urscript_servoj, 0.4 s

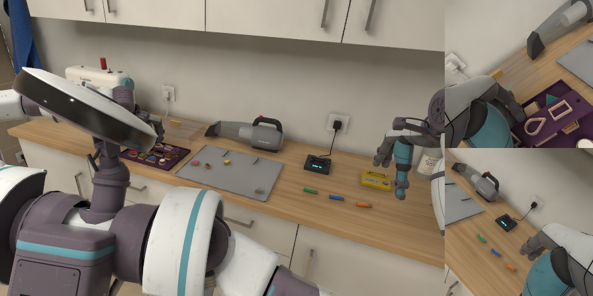R joints -29 68 113 117 99 -98 6, 384 -633 234, 0 0 -100, 100 0 0, 119, tips 21 -14 152, 30 130 154, 6 130 155. L joints 147 54 -105 117 72 -63 55, 741 153 56, 1 0 -100, -97 26 -1, 43, tips 21 -26 153, 34 -89 155, 9 -89 155. Torso joints 283. Base. Camera -274 -297 623, 87 13 -48, 16 -99 3
servoj([-0.5134, 1.1863, 1.9660, 2.0393, 1.7315, -1.7058, 0.1109]) # right
rq_move(0) # right
set_thumb([0.021, -0.014, 0.152]) # right
set_index([0.030, 0.130, 0.154]) # right
set_middle([0.006, 0.130, 0.155]) # right
servoj([2.5738, 0.9342, -1.8284, 2.0488, 1.2582, -1.0919, 0.9647]) # left
rq_move(164) # left
set_thumb([0.021, -0.026, 0.153]) # left
set_index([0.034, -0.089, 0.155]) # left
set_middle([0.009, -0.089, 0.155]) # left
set_torso([0.283])
set_base([0.000, 0.000, 0.0000])

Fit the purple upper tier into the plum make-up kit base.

servoj([2.5687, 0.9414, -1.8287, 2.0629, 1.2296, -1.0867, 0.9905]) # left
rq_move(195) # left
set_thumb([0.023, -0.045, 0.149]) # left
set_index([0.033, -0.079, 0.153]) # left
set_middle([0.008, -0.081, 0.152]) # left
set_base([0.000, 0.000, 0.0001])
